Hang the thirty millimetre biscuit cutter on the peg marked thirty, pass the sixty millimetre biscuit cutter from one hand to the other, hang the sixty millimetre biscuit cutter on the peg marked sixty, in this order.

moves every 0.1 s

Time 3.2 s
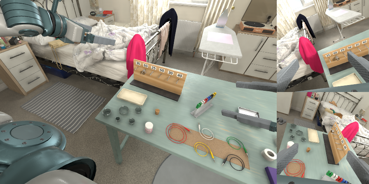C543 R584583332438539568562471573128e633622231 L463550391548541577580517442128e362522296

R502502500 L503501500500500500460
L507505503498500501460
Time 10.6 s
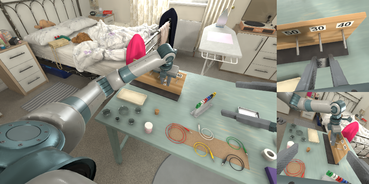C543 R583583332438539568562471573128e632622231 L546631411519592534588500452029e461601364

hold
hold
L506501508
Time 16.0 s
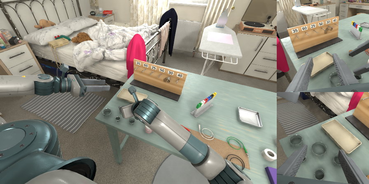C543 R488635367471567568592500540082e577623277 L460610381579539548555493417052e357547296

R479533521498502500500e487467527 L486497494503503497500e491520467
R487529518e489472522 Le495514478
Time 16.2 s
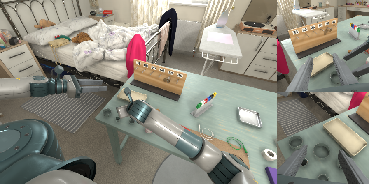C543 R484641371472568568592500538082e577618281 L458610380580536548553494415052e356551291

R495518512e490481515 L499499499
R499510506e490489509 L501500500500500500500
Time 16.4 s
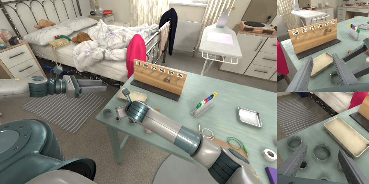C543 R483643373472568568592500538082e577614284 L457610380580536548553494415052e355551289

hold
hold
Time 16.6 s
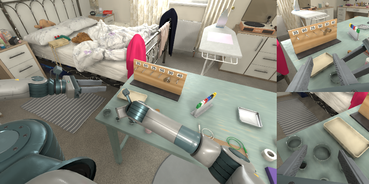C543 R483644373472568568592500538082e577614284 L457610380580536548553494415052e355552289

hold
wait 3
R503502500 L502499501
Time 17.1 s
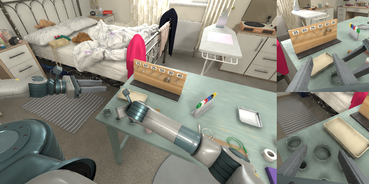C543 R483644373472568568592500538082e577614284 L457610380580536548553494415052e355552289

L503499501
R503502501
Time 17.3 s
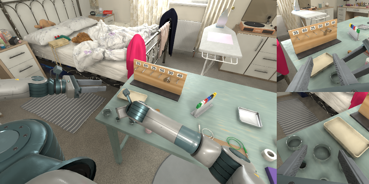C543 R483644373472568568592500538082e577614284 L457610380580536548553494415052e355551289

hold
hold
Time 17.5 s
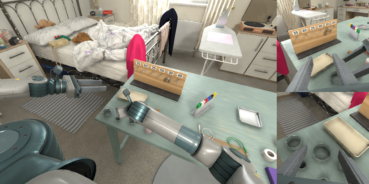C543 R483644373472568568592500538082e577614284 L457610380580536548553494415052e355551290

hold
R501502501
R499510504
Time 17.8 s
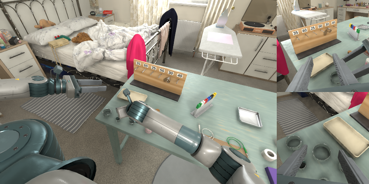C543 R483644373472568568592500538082e577614284 L457610380580536548553494415052e355551290

R497519509
R495528513
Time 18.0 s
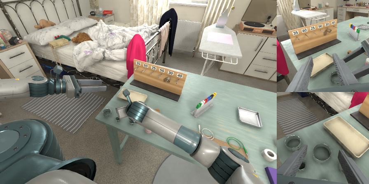C543 R482647375472568568592500538082e576614284 L457610380580536548553494415052e355551290

R494532515
R495530514
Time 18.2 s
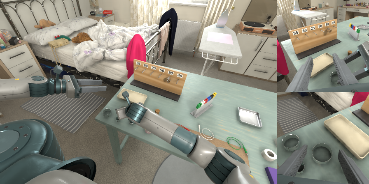C543 R481652377472568568592500538082e573616284 L457610380580536548553494415052e355551290

R496524511
R499515507
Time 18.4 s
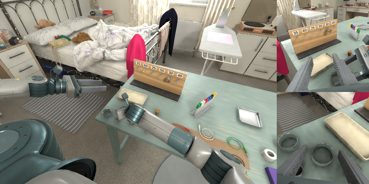C543 R480656379472568568592500538082e571617283 L457610380580536548553494415052e355551289

R500508503
hold
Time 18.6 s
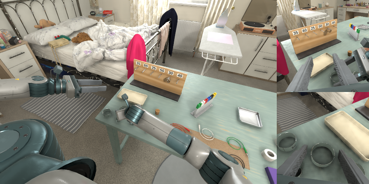C543 R480658380472568568592500538082e570617283 L457610380580536548553494415052e355551289

hold
hold
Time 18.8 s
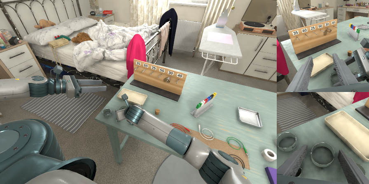C543 R480658380472568568592500538082e570617283 L457610380580536548553494415052e355551290

R501501500500500500471 L502500501500500500532
hold
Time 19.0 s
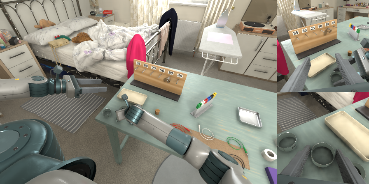C543 R480658380472568568592500538068e570617283 L457610380580536548553494415066e355551290

hold
hold
R502496500
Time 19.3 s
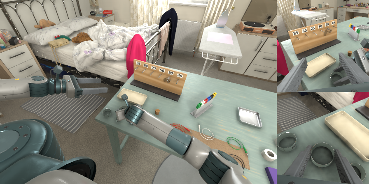C543 R480658380472568568592500538059e570617283 L457610380581535548553494415084e355552289

R502486500500500501492
R502472501499500502500
